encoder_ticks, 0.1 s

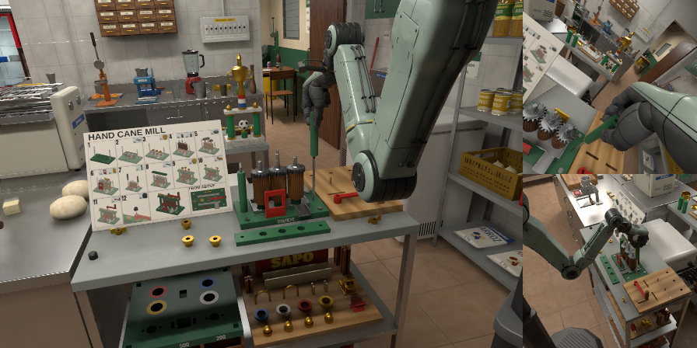R joints 33 15 125 3 -100 -3, 534 -264 257, 5 -3 -100, 87 -48 6, 12, tips 19 39 148, 31 70 150, 7 70 150, -13 52 68. Torso joints 834. Camera -122 492 515, 71 -59 -39, -66 -75 -5
2428,2218,3474,2080,913,2014,12,19,39,148,31,70,150,7,70,150,-13,52,68,834

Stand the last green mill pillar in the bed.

2429,2212,3472,2081,921,2013,0,21,59,141,28,60,146,7,60,145,-13,52,68,834
